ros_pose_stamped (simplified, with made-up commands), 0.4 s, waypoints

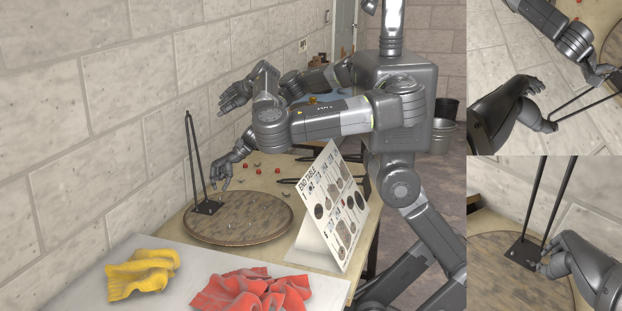R 519 -176 86, 13 32 -94, 95 -30 2, 7, tips 15 31 124, 15 63 125, 7 44 74, -10 40 66, -21 39 59. L 492 -156 373, 82 1 -57, 10 98 16, 81, tips 15 2 124, 21 -95 125, 4 -94 125, -12 -95 122, -28 -96 107. Base. Camera 381 1360 818, 5 -93 -37, -100 -4 -4
right_pose: {position: {x: 0.5195, y: -0.1755, z: 0.0856}, orientation: {x: -0.793, y: -0.584, z: -0.148, w: 0.093}}
right_gripper: {position: 0.0075}
right_thumb: {thumb_x: 0.0148, thumb_y: 0.0309, thumb_z: 0.1241}
right_index: {index_x: 0.0154, index_y: 0.0628, index_z: 0.1253}
right_middle: {middle_x: 0.0065, middle_y: 0.0439, middle_z: 0.0740}
right_ring: {ring_x: -0.0096, ring_y: 0.0401, ring_z: 0.0664}
right_little: {little_x: -0.0209, little_y: 0.0393, little_z: 0.0593}
left_pose: {position: {x: 0.4917, y: -0.1563, z: 0.3731}, orientation: {x: 0.081, y: 0.883, z: 0.047, w: 0.459}}
left_gripper: {position: 0.0812}
left_thumb: {thumb_x: 0.0152, thumb_y: 0.0016, thumb_z: 0.1241}
left_index: {index_x: 0.0215, index_y: -0.0949, index_z: 0.1252}
left_middle: {middle_x: 0.0040, middle_y: -0.0943, middle_z: 0.1252}
left_ring: {ring_x: -0.0125, ring_y: -0.0955, ring_z: 0.1220}
left_little: {little_x: -0.0278, little_y: -0.0960, little_z: 0.1065}
base: {forward: 0.0000, left: 0.0000, turn_left: 0.000}

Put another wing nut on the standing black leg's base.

right_pose: {position: {x: 0.5128, y: -0.2334, z: 0.1321}, orientation: {x: -0.814, y: -0.479, z: -0.326, w: 0.038}}
right_thumb: {thumb_x: 0.0146, thumb_y: 0.0310, thumb_z: 0.1241}
right_index: {index_x: 0.0151, index_y: 0.0622, index_z: 0.1253}
right_middle: {middle_x: 0.0065, middle_y: 0.0440, middle_z: 0.0734}
right_little: {little_x: -0.0207, little_y: 0.0393, little_z: 0.0593}
left_pose: {position: {x: 0.4911, y: -0.1570, z: 0.3733}, orientation: {x: 0.081, y: 0.883, z: 0.047, w: 0.459}}
left_gripper: {position: 0.0808}
left_thumb: {thumb_x: 0.0153, thumb_y: 0.0017, thumb_z: 0.1239}
left_index: {index_x: 0.0214, index_y: -0.0954, index_z: 0.1250}
left_middle: {middle_x: 0.0041, middle_y: -0.0938, middle_z: 0.1250}
left_ring: {ring_x: -0.0125, ring_y: -0.0956, ring_z: 0.1220}
base: {forward: 0.0002, left: 0.0001, turn_left: 0.000}
